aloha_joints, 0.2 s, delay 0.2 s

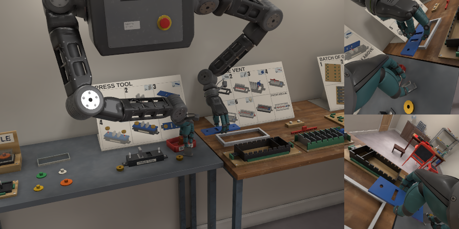R joints 41 74 -110 120 69 -65 -128, 84 -343 94, 1 -1 -100, -100 0 -1, 47, tips 15 16 124, 24 77 125, 6 78 125, -10 44 56. L joints -28 0 -70 88 -55 -52 50, 61 -183 64, 0 0 -100, -82 57 0, 24, tips 15 -27 124, 24 -66 125, 6 -67 126, -10 -40 66. Torso joints 568. Base. Camera -1248 274 737, 89 -27 -37, -30 -95 -4
[-0.497, -0.005, -1.216, 1.543, -0.965, -0.909, 0.873, 0.25, 0.015, -0.027, 0.124, 0.024, -0.066, 0.125, 0.006, -0.067, 0.126, -0.010, -0.040, 0.066, 0.720, 1.296, -1.925, 2.103, 1.206, -1.138, -2.236, 0.49, 0.015, 0.016, 0.124, 0.024, 0.077, 0.125, 0.006, 0.078, 0.125, -0.010, 0.044, 0.056, 0.568, 0.000, 0.000, 0.000]

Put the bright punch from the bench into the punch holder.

[-0.476, -0.021, -1.205, 1.465, -0.980, -0.871, 0.912, 0.26, 0.015, -0.027, 0.124, 0.024, -0.067, 0.125, 0.006, -0.067, 0.125, -0.010, -0.040, 0.065, 0.720, 1.297, -1.925, 2.104, 1.206, -1.138, -2.236, 0.33, 0.016, 0.038, 0.120, 0.022, 0.065, 0.123, 0.006, 0.068, 0.122, -0.010, 0.044, 0.056, 0.568, 0.000, 0.000, 0.000]
